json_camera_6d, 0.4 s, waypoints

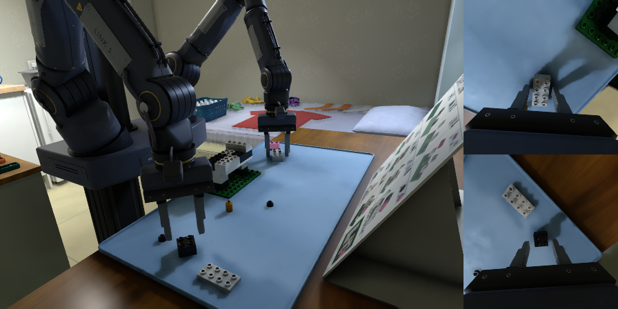R -83 130 522, 6 94 34, -96 15 -22, 45. L 141 -6 925, 7 94 34, -99 2 14, 46. Base. Camera 346, -7 -94 -34
{"right": {"position": [-0.083, 0.130, 0.522], "rotation": [0.257, 0.317, -0.913, -0.964, 0.145, -0.221], "gripper": 0.045}, "left": {"position": [0.141, -0.006, 0.925], "rotation": [-0.119, 0.349, -0.930, -0.990, 0.025, 0.136], "gripper": 0.046}, "base": [0.000, 0.000, 0.000]}

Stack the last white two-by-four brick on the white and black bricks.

{"right": {"position": [-0.083, 0.130, 0.522], "rotation": [0.257, 0.317, -0.913, -0.964, 0.145, -0.221], "gripper": 0.045}, "left": {"position": [0.141, -0.008, 0.924], "rotation": [-0.119, 0.349, -0.930, -0.991, 0.021, 0.134], "gripper": 0.000}, "base": [0.000, 0.000, 0.000]}
